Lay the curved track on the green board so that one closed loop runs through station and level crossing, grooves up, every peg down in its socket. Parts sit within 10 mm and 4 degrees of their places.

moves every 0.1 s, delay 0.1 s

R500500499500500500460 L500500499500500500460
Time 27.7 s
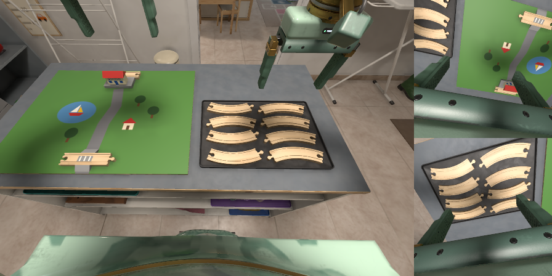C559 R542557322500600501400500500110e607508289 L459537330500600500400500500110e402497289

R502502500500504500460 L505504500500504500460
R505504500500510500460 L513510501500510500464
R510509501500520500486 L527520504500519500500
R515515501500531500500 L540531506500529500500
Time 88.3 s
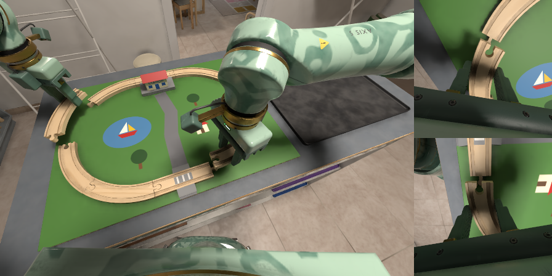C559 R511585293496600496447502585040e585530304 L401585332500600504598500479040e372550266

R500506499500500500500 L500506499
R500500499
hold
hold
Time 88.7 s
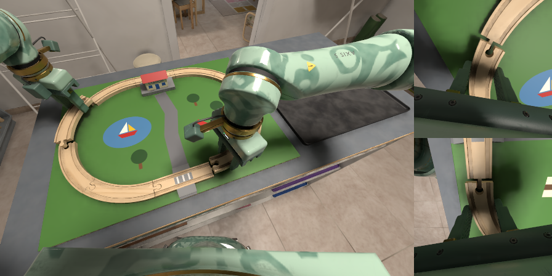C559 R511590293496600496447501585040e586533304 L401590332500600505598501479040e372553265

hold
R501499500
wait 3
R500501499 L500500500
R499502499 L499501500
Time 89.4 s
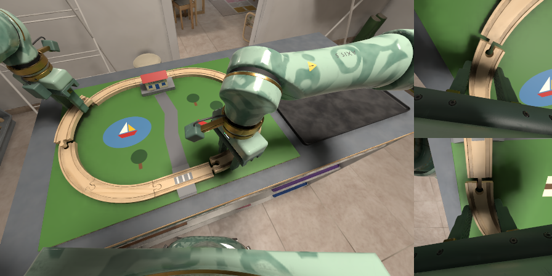C559 R512590293496600496447501585040e586533304 L401590332500600504598500479040e372553265

R499503499 L500503500
R500503500 L500504500
R501504500 L500504499
R500504499 L500504499
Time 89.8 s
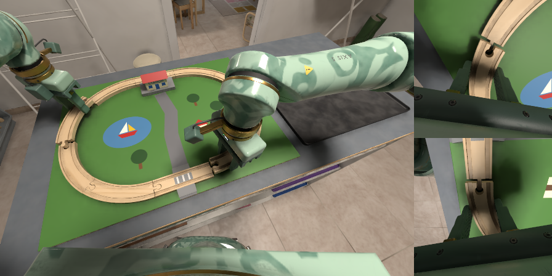C559 R511592293496600496447501585040e585534305 L401592333501600504598500479040e372554265

R500503499 L500503501
R500501499
R500501499 L500500501
R500502499 L500501500
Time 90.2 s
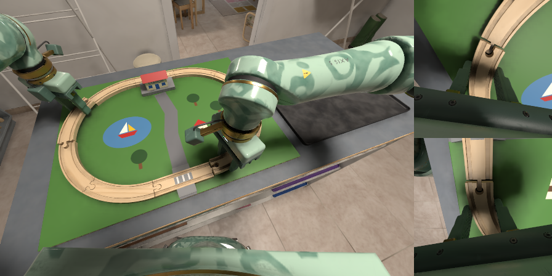C559 R511593293496600496447501585040e586535304 L401593333501600504598500479040e372554265

R500503499 L500503500
R500504500 L500504499
R500506500502500498500 L500505499498500500500
R500507500503500497500 L500507499496500500500
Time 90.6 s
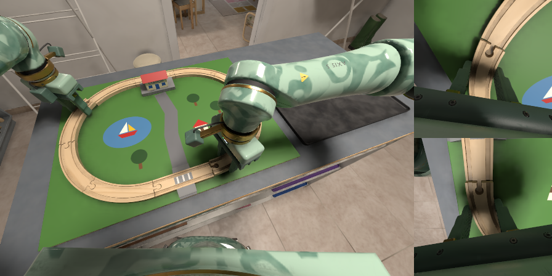C559 R511595293496600497447501585040e585535305 L401594333501600504598500479040e373555265

R500505500 L500505500
hold
hold
R500501499499500500516 L500501500500500500516
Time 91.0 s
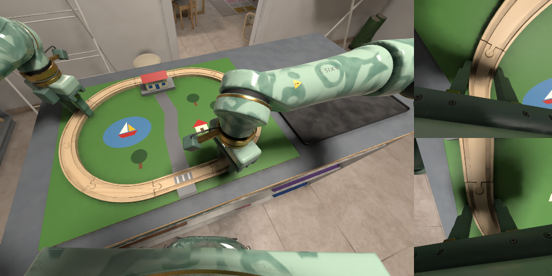C559 R511596293499600500447500585040e583535305 L401596333501600500598499479040e373555267

hold
hold
hold
R501494499 L500495499
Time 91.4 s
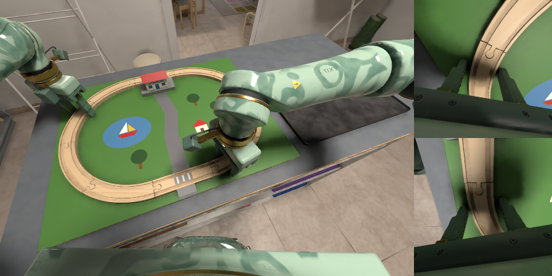C559 R511596293499600499447500585056e583535305 L401596333501600500598499479056e374555267

R500484500 L500488500
R502469500 L500477500
R506452500 L500465499
R518446500500500499500 L496457496
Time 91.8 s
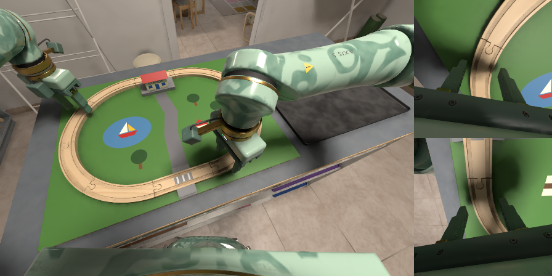C559 R512584293499600499447500585056e585528304 L401588333501600500598499479056e373551268

R534451500 L490456493
R548463500500500499500 L482461489
R555475501 L476468485499500501500
R550484501500500499500 L475477485
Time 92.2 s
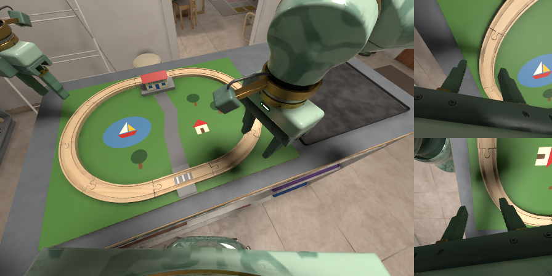C559 R527569294499600499447500585056e597519298 L395573330500600501598500479056e371544266

R536491500 L481487488e492487486
R521495500 L487495493
L494498497
hold
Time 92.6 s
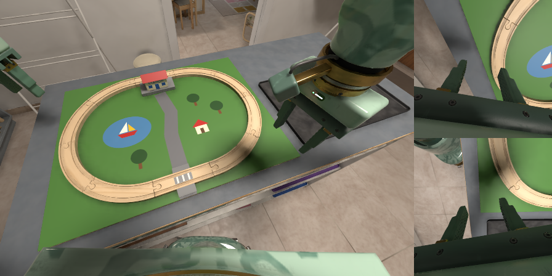C559 R540565295500600499447500585056e612517287 L388568326500600500598500479056e368538261

hold
hold
hold
hold
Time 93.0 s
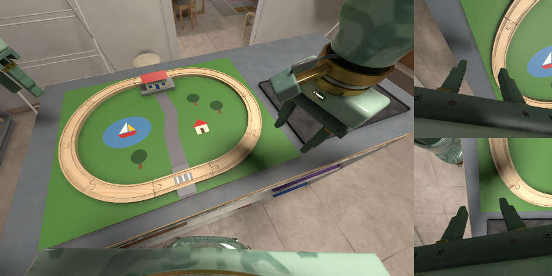C559 R540565295500600499447501585056e612517287 L388568325500600500598500479056e368538261

hold
hold
hold
hold
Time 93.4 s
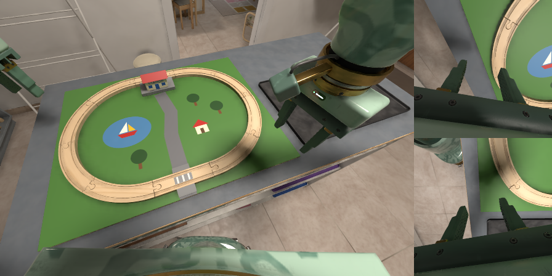C559 R540566295500600499447501585056e612517287 L388568325500600500598500479056e368538261

done
